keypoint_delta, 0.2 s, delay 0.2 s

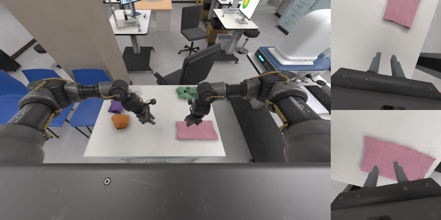R 167 653 308, -2 100 5, 85 0 52, 42. L -77 623 315, 43 90 -3, 13 -9 -99, 28. Base. Camera 1542, 0 85 53, 100 0 0

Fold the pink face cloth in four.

R437516489511504521533494491 L473502489511498512508492521 B500500500
